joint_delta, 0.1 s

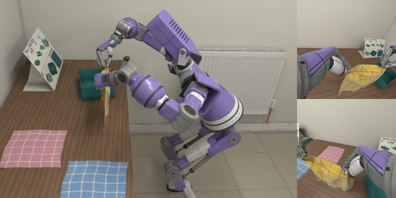R joints 147 37 -76 104 85 -75 83, 543 1 312, 0 50 -87, 100 0 0, 0, tips 13 35 124, 21 47 125, 7 51 126, -12 47 121. L joints 150 70 -85 104 111 -59 52, 543 189 311, -1 -71 -71, -100 1 0, 0, tips 12 -43 124, 22 -47 125, 4 -48 125, -13 -47 122. Torso joints 270. Base. Camera 500 1479 1051, -11 -84 -54, -99 10 6

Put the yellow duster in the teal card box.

R500498499498500500500500t506533484i498481491m498488493r500500500 L499500500499501500499500t506468483i496518491m501509496r500499500 B493527500
